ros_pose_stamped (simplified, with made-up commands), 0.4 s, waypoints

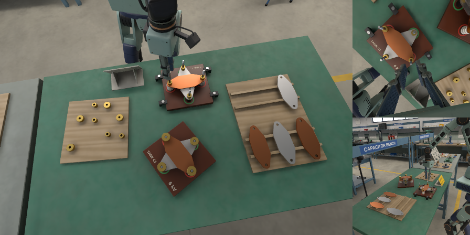R 373 221 140, 1 0 -100, 100 -2 1, 27. Base. Camera 687 334 602, -31 -10 -94, -22 97 -3
pose: {position: {x: 0.3734, y: 0.2213, z: 0.1397}, orientation: {x: 0.713, y: 0.701, z: 0.004, w: 0.004}}
gripper: {position: 0.0268}
base: {forward: 0.0000, left: 0.0000, turn_left: 0.000}

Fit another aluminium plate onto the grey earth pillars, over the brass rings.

pose: {position: {x: 0.3735, y: 0.2213, z: 0.1480}, orientation: {x: 0.713, y: 0.701, z: 0.001, w: 0.004}}
gripper: {position: 0.0274}
